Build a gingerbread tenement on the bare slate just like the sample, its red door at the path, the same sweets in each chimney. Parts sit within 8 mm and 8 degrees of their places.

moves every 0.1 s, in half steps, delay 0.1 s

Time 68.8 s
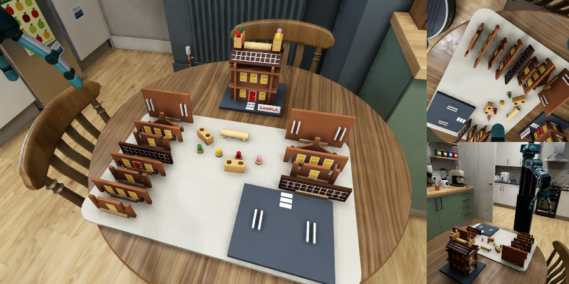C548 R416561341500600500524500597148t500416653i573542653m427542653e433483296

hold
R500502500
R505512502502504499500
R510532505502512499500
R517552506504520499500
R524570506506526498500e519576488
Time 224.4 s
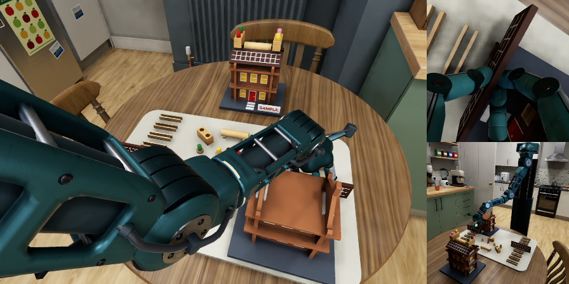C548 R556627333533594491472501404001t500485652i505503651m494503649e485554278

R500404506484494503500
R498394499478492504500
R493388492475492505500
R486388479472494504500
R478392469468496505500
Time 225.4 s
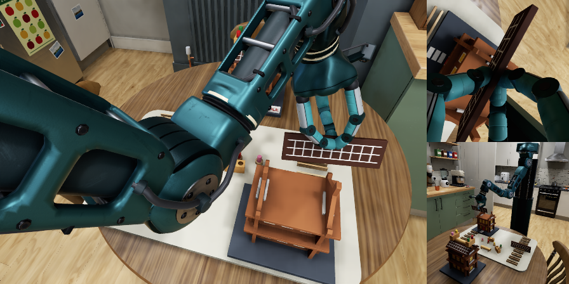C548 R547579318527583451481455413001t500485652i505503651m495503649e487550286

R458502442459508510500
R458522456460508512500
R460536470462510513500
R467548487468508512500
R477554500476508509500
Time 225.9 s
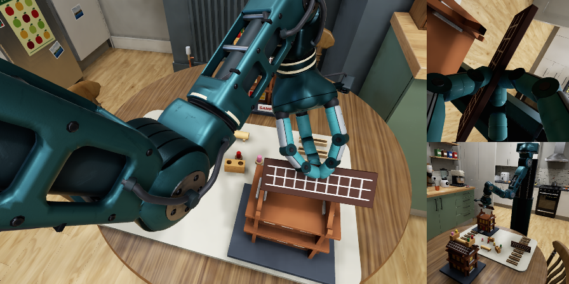C548 R536581306517565426481429433001t500485652i505503651m495503649e484551287

R488550508485504506500
R495538510493502504500
R500520506
hold
R500500500
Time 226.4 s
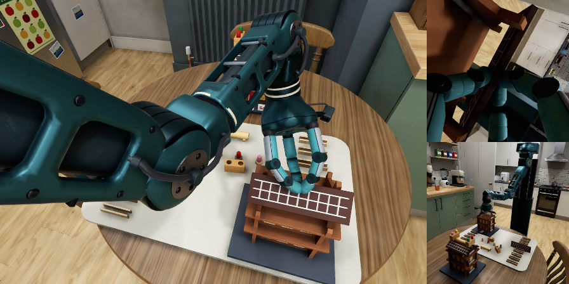C548 R533591306511555417483419444001t500485652i505503651m495503649e485549291

hold
R500502500
R500508500498500501500
R499516498494502502500
R498518501
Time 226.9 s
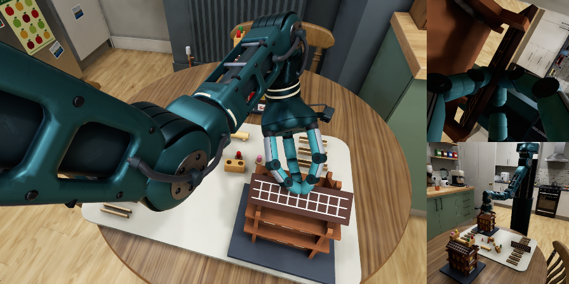C548 R533592306511555418483419443001t500485652i505503651m495503649e485549291

R500516500
R501512502
R500508500
hold
hold
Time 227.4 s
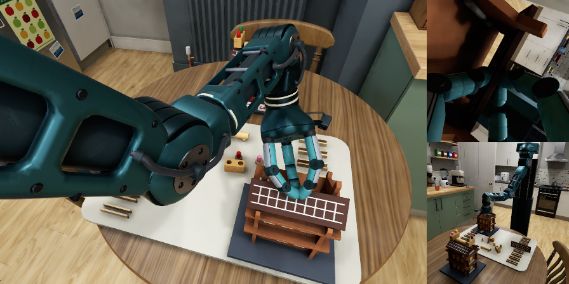C548 R533596306510554416483418445001t500485652i505503651m495503649e485548292

hold
Rt500518491i480488485m518490487
Rt500500499i499500500m501500500
Rt500499500i501500500m499500500
Rt500499500i501501500m499501500
Rt500499499i501501499m499501499
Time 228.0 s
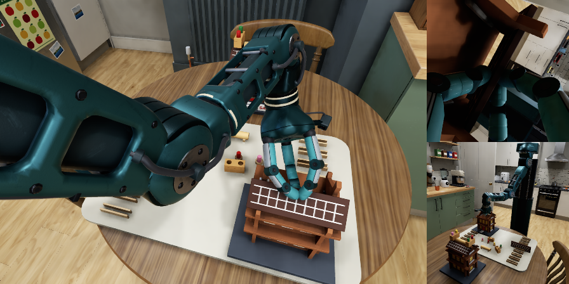C548 R533596306510554416483418445006t500482653i507504652m493504650e485548292

Rt500499499i502501499m498501499
Rt500494499i510506499m492505501
Rt500493500i513507500m489506503
Rt500496500i511506501
Rt500501500i504503501m495503502
R499496504t500503500i500500501
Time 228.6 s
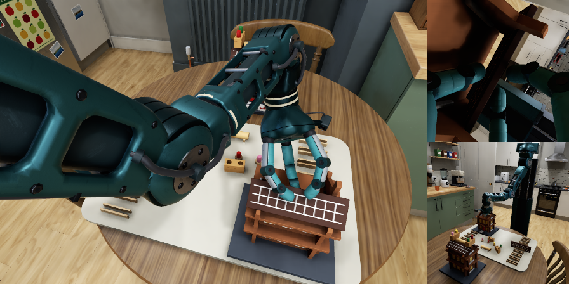C548 R533596306510554416483418445026t500476652i518510651m483510651e485548292

R498490515
R497484526t500501501
R495480531
R497478532501496502500t500501500i498499500m501499500
R501478533499490504500t500506498i492496497m507496497
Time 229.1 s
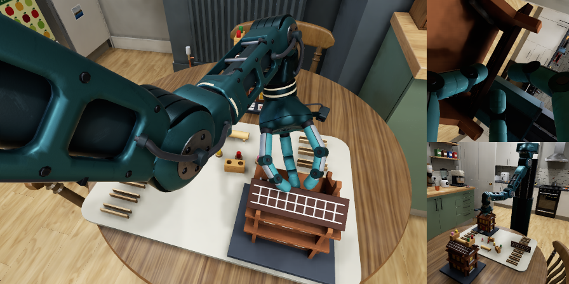C548 R532592312510554416483418445026t500478653i518511652m482511652e486545296

R509482531500478508500t500502499i498499499m501499499
R519484530500462513500t500500501i501501501m499500501
R527486534501448516500
R532486538500438521500
R532488545500432521500
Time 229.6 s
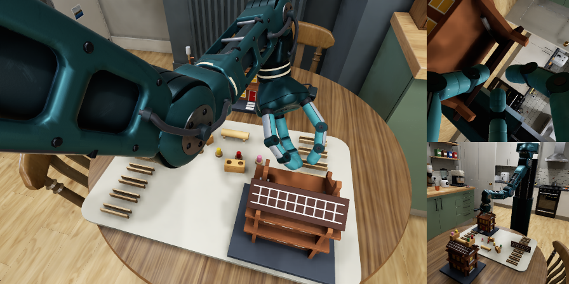C548 R536588319527555421505417444022t500480653i516509652m483510652e486543299

R529492550501428518500
R525494555501426518500
R521494558501426516500
R516492562502428514500
R511494566504428513500
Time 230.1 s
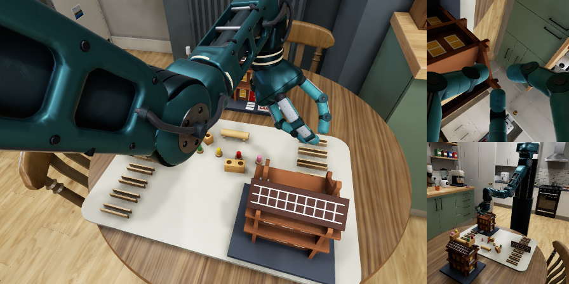C548 R544586334559563450551422462023t500480653i517510653m482510653e485543300

R503494568503426512500
R496492570505426511500
R487490570505426509500
R479490571504426507500
R472490569506426505500
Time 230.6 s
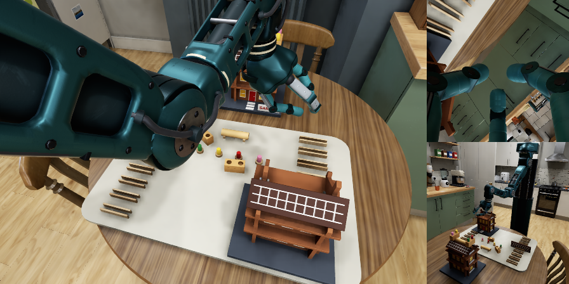C548 R544584355570571502571430506023t500480653i517510653m482510653e484544299

R466486568507426504500
R459484564507426504500
R453480560507424502500
R445480554508424500500
R439478549510426497500
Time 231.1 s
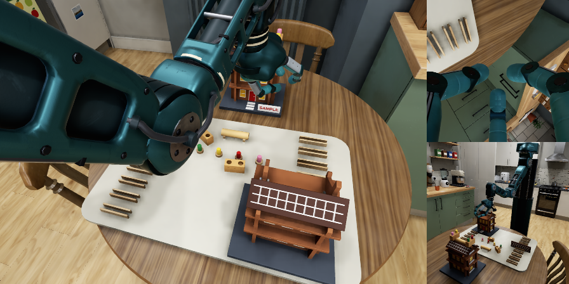C548 R535580371554572544558431542023t500480653i517510653m482510653e483545298

R435478542510426497500
R433476534509426495500
R429476527509426495500
R427474520510426493500
R426474511512426492500
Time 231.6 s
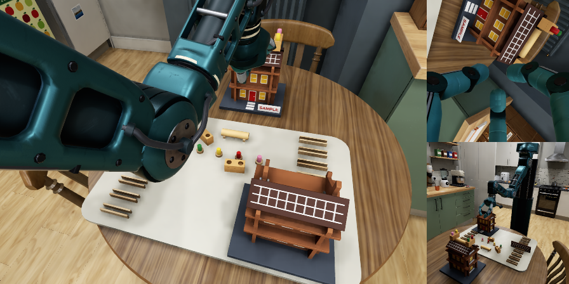C548 R515574383510565575515424564023t500480653i517510653m482510653e481547297

R424476504512428492500
R426476497514428490500
R428478488513428488500
R430480481513428488500
R432482474515426487500
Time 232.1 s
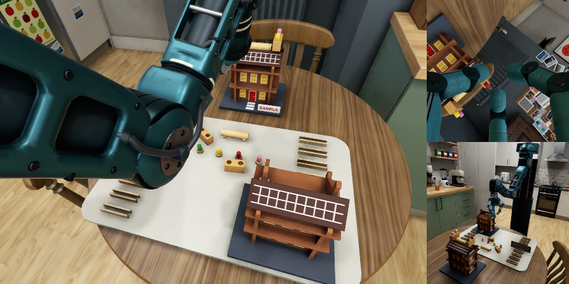C548 R494567382466558574469419549023t500480653i517510653m482510653e480548295

R438486466516428485500
R442488461516428483500
R448492457516428483500
R453494455516430483500
R464500454516436483500
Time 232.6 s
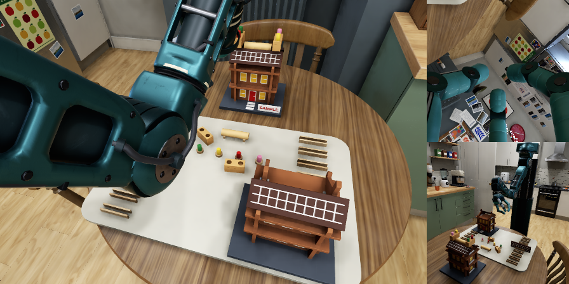C548 R479564373435556552440421511023t500480653i517510653m482510653e479549294

R470504457516440483500
R481508464514452485500
R488512472510464491500
R493512483505478494500
hold
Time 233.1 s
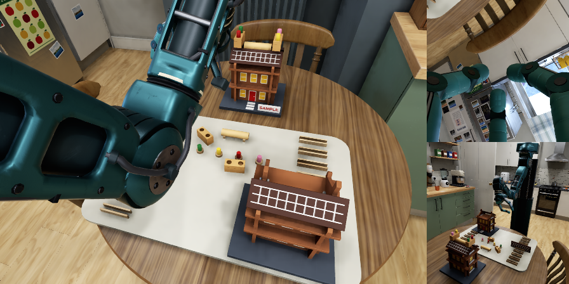C548 R472566362424561524434431469023t500480653i517510653m482510653e477551292

hold
hold
R500502500
R500510500e499508498
R500518500e499518498
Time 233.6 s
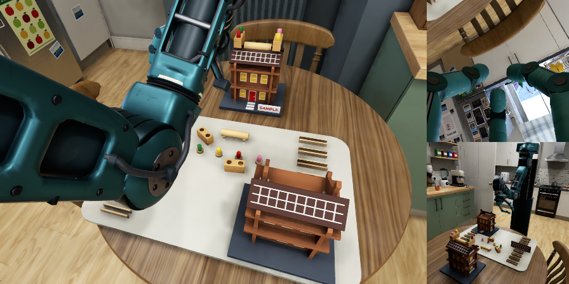C548 R471567362424562522435432467023t500480653i517510653m482510653e477551292

R500528500e499528498
R500536500e499536498
R500544500e499542498
R500552500e499546496
R500550500e499546496
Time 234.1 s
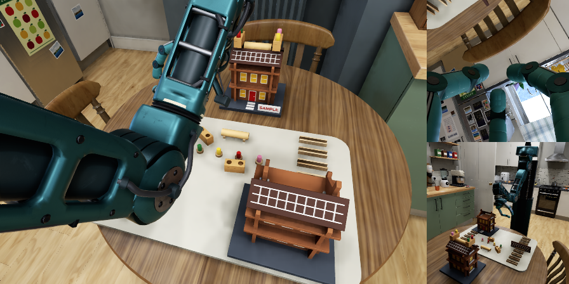C548 R471576362424562522435432468023t500480653i517510653m482510653e477558291

R500548500502500499500e499546498
R500542500e500544500
R500542500e500544500
R500542500e500542500
R500542500e500542500
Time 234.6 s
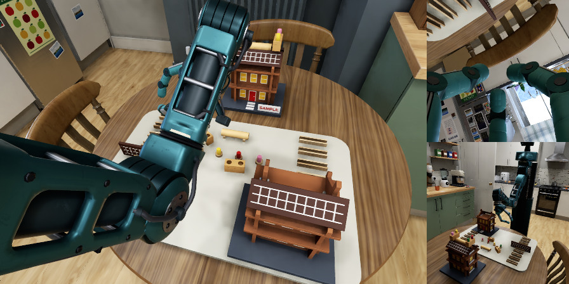C548 R471588362425562523435432467023t500480653i517510653m482510653e477570291

R500544500e500542500
R500542500e501542502
R500540500e501542502
R500542500e501542502
R500542500e500542500
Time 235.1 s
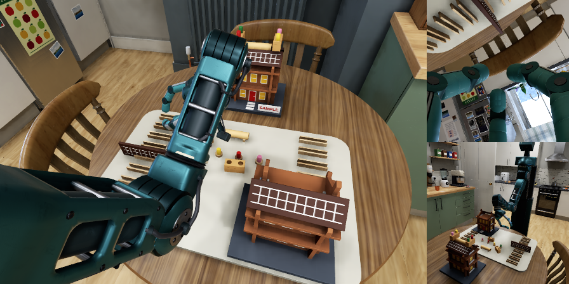C548 R472600362425562523435432467023t500480653i517510653m482510653e477583291

R500544500e500542500
R500542500e500542500
R500542500e500542500
R500538500e501542502
R500542500e500544500
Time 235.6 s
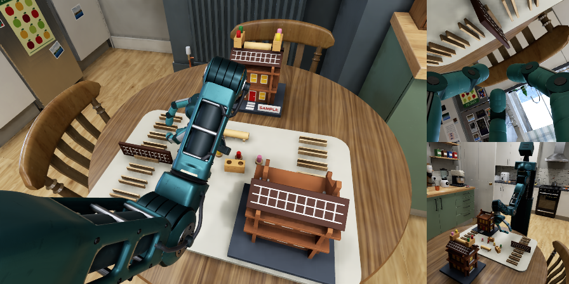C548 R472610362425562523435432467023t500480653i517510653m482510653e477592291

R500542500e500544500
R499544498e500544500
R500544500e500544500
R500544500e500544500
R500542500e501542502
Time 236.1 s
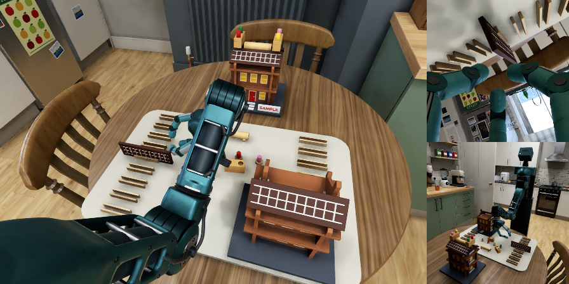C548 R472622362425562523435432467023t500480653i517510653m482510653e477604291

R500540500e501542502
R500534500e501540504
R500526500e504534505
R500516500e501522504
hold
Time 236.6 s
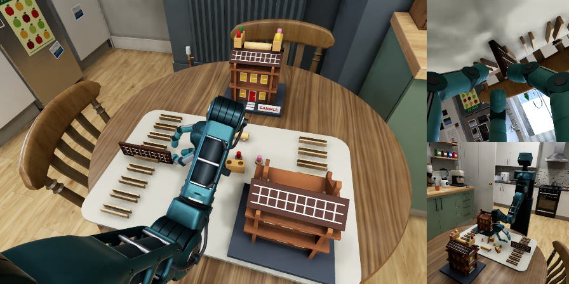C548 R472631362425562523435432467023t500480653i517510653m482510653e477614291

hold
R498502501
R490510503
R481520506
R475524507
R475522505t500504500i497498500m503499500
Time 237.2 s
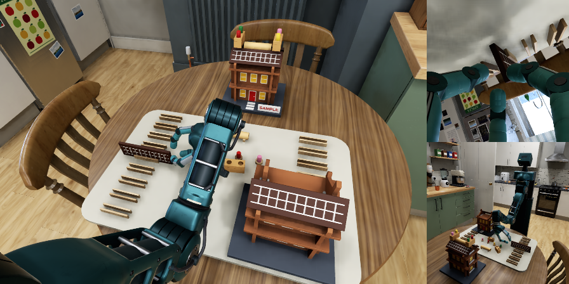C548 R470632362425562523435432467023t500480653i517510653m482510653e476616291

R478518504t500506500i495497500m504497500
R483514505t500506500m505497500
R488508503t500506500i495497500m505497500
Rt500506500i495497500m505497500
Rt500502499i498499499m501499499
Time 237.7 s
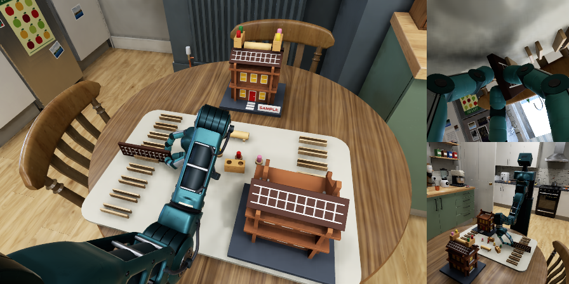C548 R465637364425562523435432467012t500487653i513508653m487508653e473617290

R500502500t500513492i482490488m516491489
Rt500524483i468482473m529483476
Rt500531477i460477461m536479466
Rt500527480i459476459m531482471
Rt500525482m530483472
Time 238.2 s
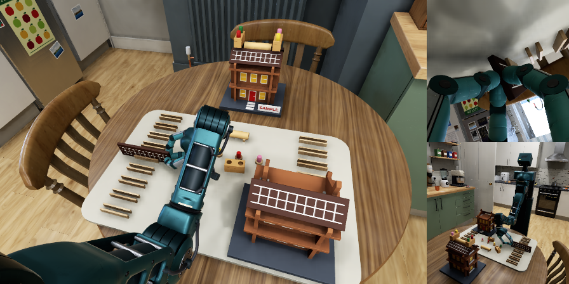C548 R464637364425562523434432467001t500494649i512507653m494503649e473617290

Ri460477461m530484472
Rm530484472
Rt501524483m531482469
hold
R500496500
R500486500
R501472502t501523484
R502454508502500501500
R506440515504500501500t501523484i459478460
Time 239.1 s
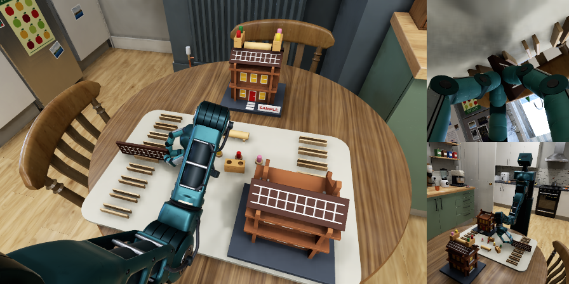C548 R464633364425562523434432467001t500494649i512507653m494503649e473617291

R512426528509502502500
R518414539514504504500t501523484i459478460
R521402542516504506500t501523485i459478460
R523396541518502505500t501523485i459478460
R525394541520502504500t501523484i459478459
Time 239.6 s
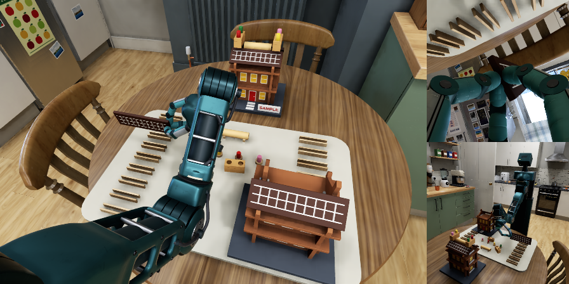C548 R468611372424557531435434462001t500494650i512507653m494503649e479610300

R526394538520502504500t501523484i458478459
R528392531518502505500t502522484i458479459
R529390527518502505500t502522485i458479459
R531390520520502504500t502522485i458479459
R532390516520500504500t502522485i458479459
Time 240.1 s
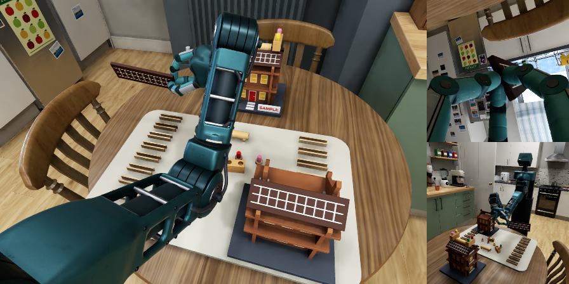C548 R476580382423547542437440451001t500494650i512507653m494503649e490594312

R534390509520500503500t502522485i458479459
R538392503517500501500t502522485i458479458
R542392494517498501500t502522485i458479458
R548394486518498499500t502522485i457480458
R559406474516498497500t502522486i457480458
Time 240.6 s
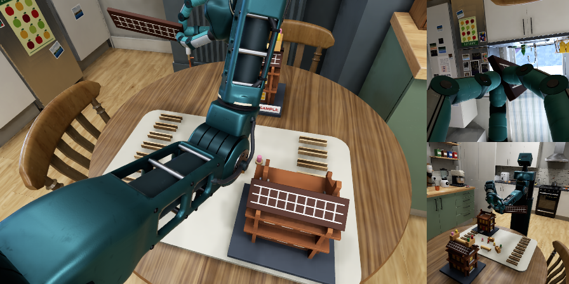C548 R487552382422539548438449441001t500494650i512507653m494503649e502577317

R571420464515496495500t502522485i457480457
R584444454513496494500t502521485i457480457
R592468446508496493500t502521485i457480457
R595494441506496492500t502521486i457480457
R594514437506496492500t502521486i457480457
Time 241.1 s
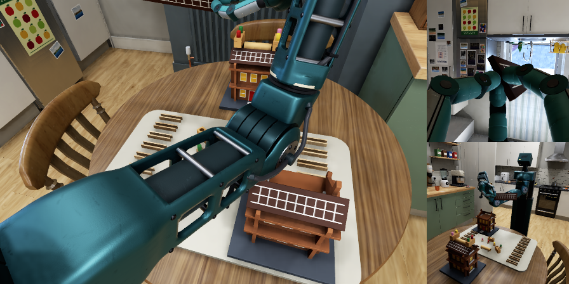C548 R506539371422539550437458435001t500494650i512507653m494503649e515567311

R591534435507498494500t503521486i457480457
R587544435507498494500t503521486i457481457
R581552434507498494500t503521486i456481457
R576554434508498493500t503521486i456481456
R571560431510500493500t503521486i456481456
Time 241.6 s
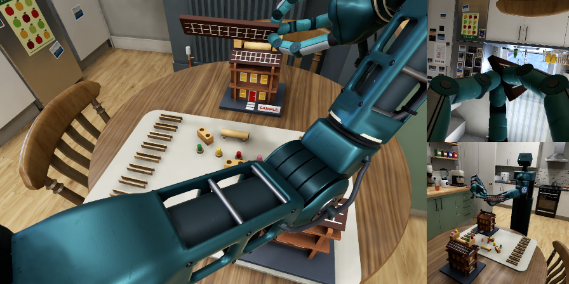C548 R531550353424541550436467431001t500494650i512507652m494503649e527572292

R567564430510502493500t503520487i456481456m531482470
R563568429512502492500t503521486i456481456m531482469
R558570427514502492500t503520487i456481456
R553574424514504492500t503520487i456481456
R549574425516506491500t503520487i456481456
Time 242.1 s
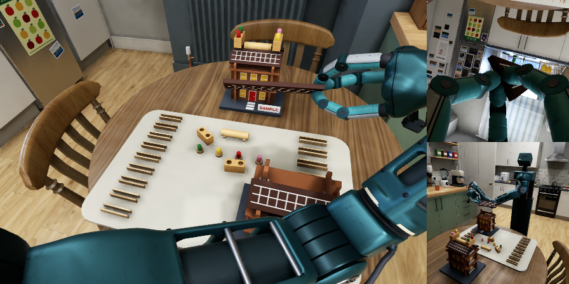C548 R547568334428540557433480429001t500494650i512507652m494503649e528584274

R543578427516508491500t503520487i456481455
R537580427516510489500t503520487i456481455m532482468
R528576433512510490500t503519487i456481455m532482468
R519568444510508493500t503519488i456481455m532482468
R509556460507504496500t503519488i456481455m532483468
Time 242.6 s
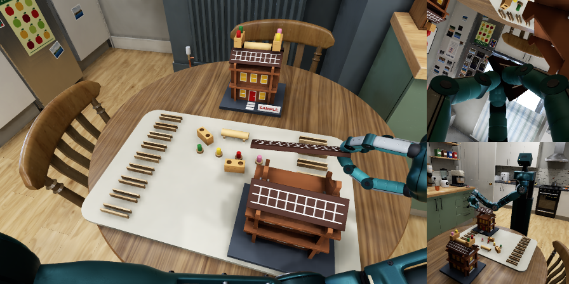C548 R556586318436538566427494432001t500494650i512507652m494503649e524595262

R503542474503502497500t503519488i456481455m532483468
R500522485t503518489i456481456m532483468
Rt503518489i456481456m532483468
R500500500t503518489i456482455m532483467
Rt503518489i456482455m533483467
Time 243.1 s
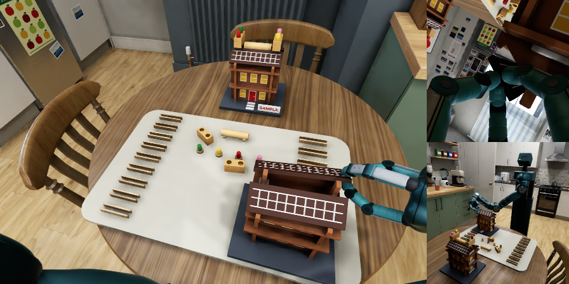C548 R557593313437538568425497433001t500494650i512507652m494503649e520599257

R500502500501500502500t503518489i456482455m533483467
R498508501501500504500t503517489i456482455m533483467
R498516499504500507500t503517490i456482455m533483467
R498518501t503517490i456482455m533483467
R500516500t503517490i455482455m533483467
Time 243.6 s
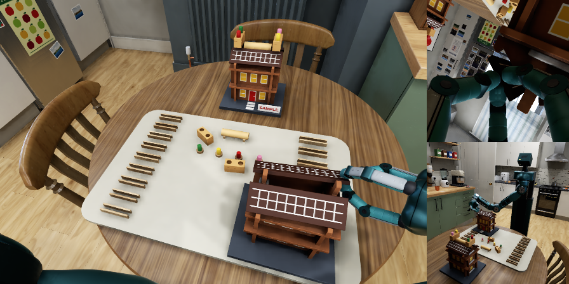C548 R556596313436534569426495433001t500494650i512507652m494503649e519600257

R500512500t503517490i455482455m533483466
R500508500t503516490i455482454m533483466
R500504500t503516490i455482454m533483466
Rt503516491i455482455m533484466
Rt503516491i455482455m534484466
Rt503516491i455482455m534484466
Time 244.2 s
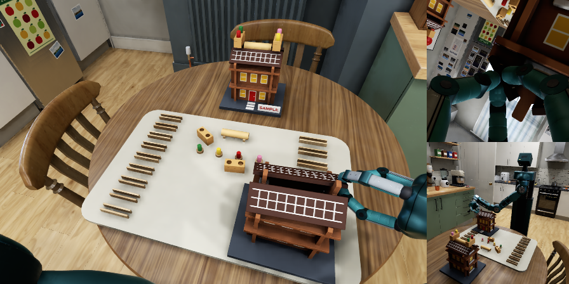C548 R557598313436534569426495433001t500493650i512507652m494503649e519601257

Rt502512493i464482468m527487476
Rt501504498i485495492m511495493
Rt500499500i500500501m499500500
Rt500499500i501500500
Rt500498500i501500500m499501500
Rt500498500i501500499m499501500
Rt500492500i504502499m495503500
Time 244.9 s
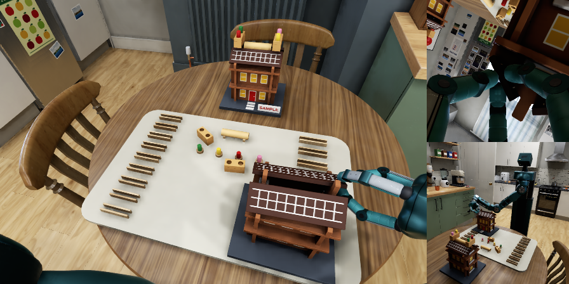C548 R557598313436534569426495433007t500491651i515509653m492505650e519601257

Rt500489501i505503499m491505502
Rt500491501i504502499m490506502
Rt500496501i501500500m494503502
R501498498t500499501
R508496491m500500501
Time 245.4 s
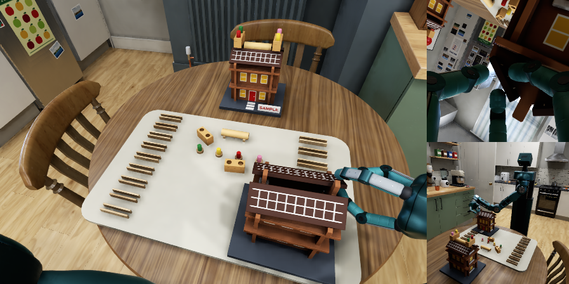C548 R557598313436534569426495433024t500480652i519511652m482510652e519601257

R516492483
R520488477
R524486474t500497500i502501500m497501500
R527486477498500501500t500491500i507504500m492504500
R531484485494498502500t500489500i509505500m491505500
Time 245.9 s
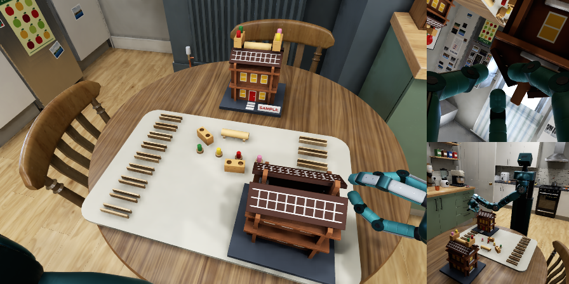C548 R561596308436534569426495433026t500479652i519511652m481511652e522597255

R526482505486496502500m493504500
R518480526478494502500
R507478550470494503500m498501500
R498474570465494502500
R489472583463496501500
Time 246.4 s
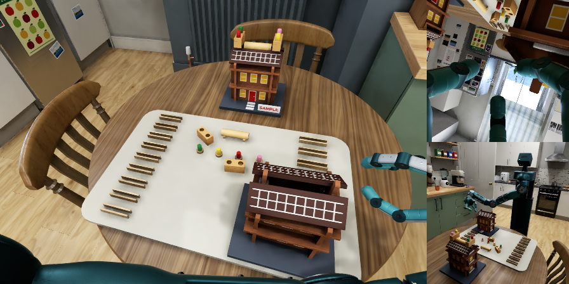C548 R566590315432546557429479433046t500469652i527516653m473516652e531584263

R482472587462498497500
R473470591460500493500
R468468595462502490500
R461470599463504488500
R453474602466508483500
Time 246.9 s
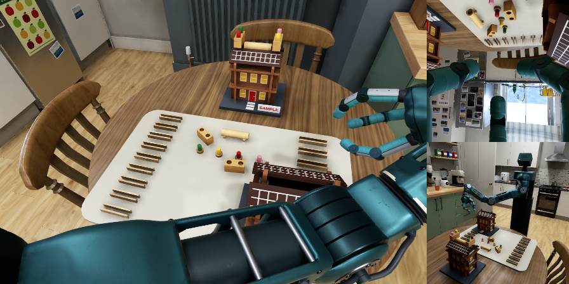C548 R560584336434564540428462442046t500469652i527516653m473516652e532574280

R445484602468510478500
R440494599472512477500
R436510594477514478500
R434526588479514477500
R434544580482514476500
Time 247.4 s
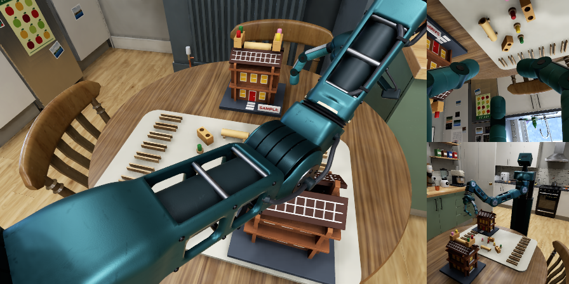C548 R545583361452583527416464460046t500469652i527516653m473516652e521569303

R435556576485514477500
R434568567487514477500
R434574559487512477500
R436580552488510474500
R436582546490506472500
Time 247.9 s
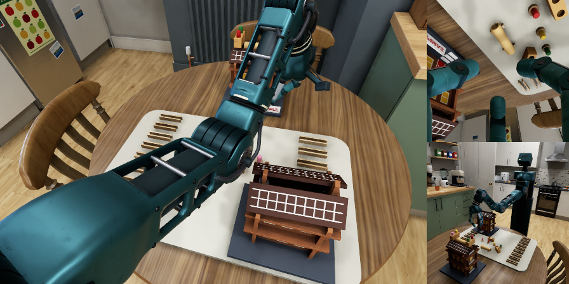C548 R529600379473594520406478474046t500469652i527516653m473516652e501578317

R436586538489504470500
R439588533491504471500
R447584526494500473500
R460576518495498476500
R474562512497498484500
